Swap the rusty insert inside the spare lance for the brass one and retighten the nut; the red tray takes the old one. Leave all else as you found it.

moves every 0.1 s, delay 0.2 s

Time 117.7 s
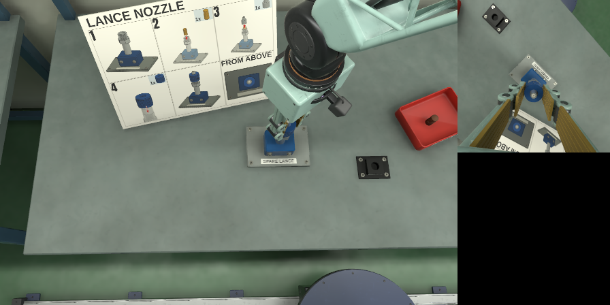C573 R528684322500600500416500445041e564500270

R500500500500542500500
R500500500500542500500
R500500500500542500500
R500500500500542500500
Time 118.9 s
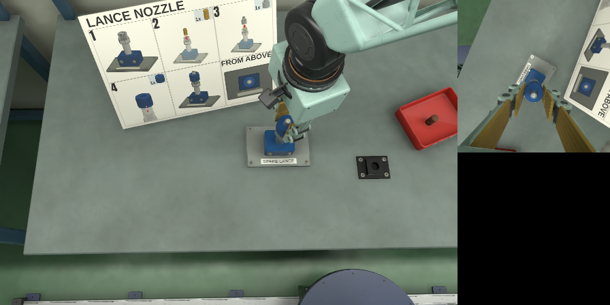C573 R528685322500600500467500594041e564500270

R500500500500516500500
R500500500500516500500
R500500500500516500500
R500500500500517500500
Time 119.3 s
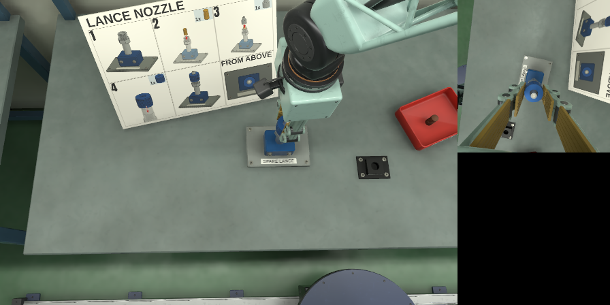C573 R528685322500600500492500600041e563500270

R500500500500515500500
R500500500500509500500
hold
hold
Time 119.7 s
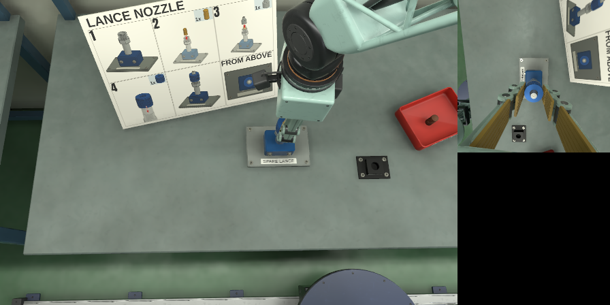C573 R528685322500600500512500599041e563500270

R500500500500501500517
hold
hold
hold
hold
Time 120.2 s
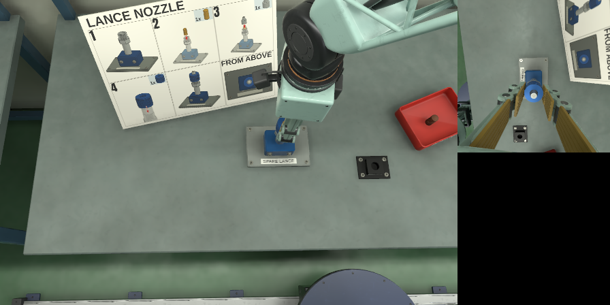C573 R528685322500600500513500599045e563500270

hold
R500497500
R500487500
R500474500500501500532
R500462500
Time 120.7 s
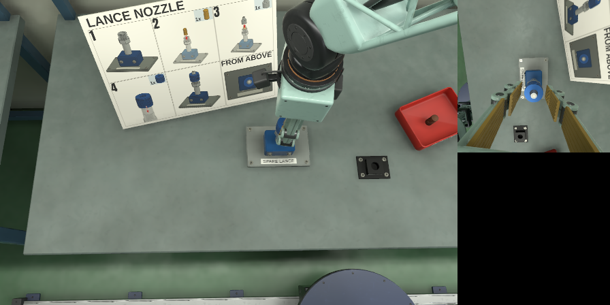C573 R528684322500600500514500599058e564499269

R500454500
R500450500
R500452500
R500461500
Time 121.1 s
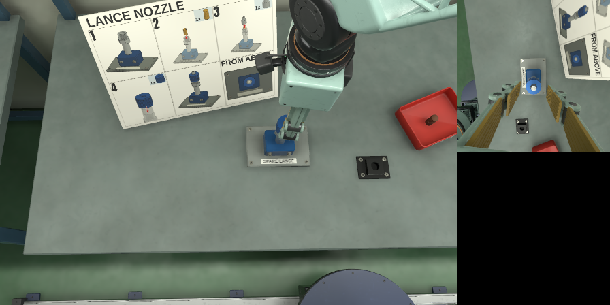C573 R528667322500600501515499599078e572490258

R500473500
R500487501
R500497500
hold
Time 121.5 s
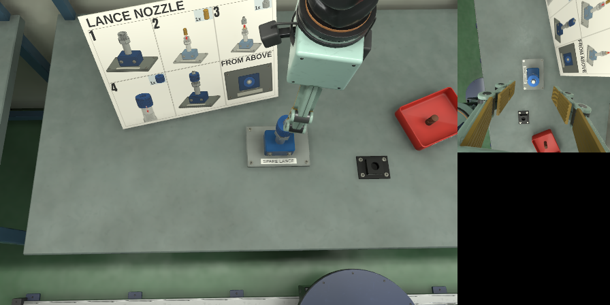C573 R528653322500600501515499599090e576486251

hold
hold
hold
hold
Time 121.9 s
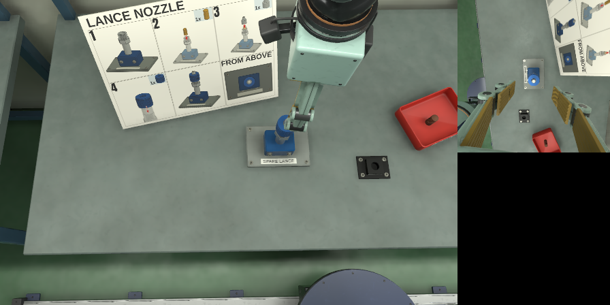C573 R528652322500600500515500599090e576486251

hold
hold
hold
hold
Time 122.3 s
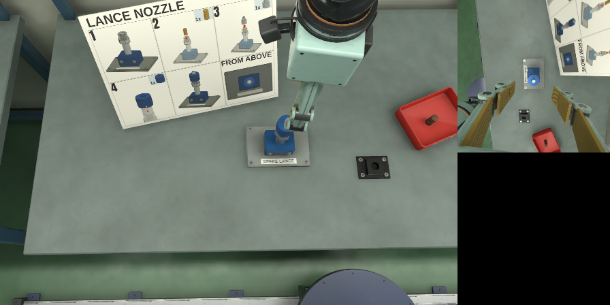C573 R528652322500600500515500599090e576486251

hold
hold
hold
hold
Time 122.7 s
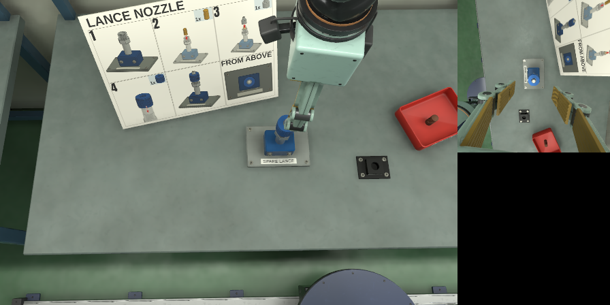C573 R528652322500600500515500599090e576486251

done
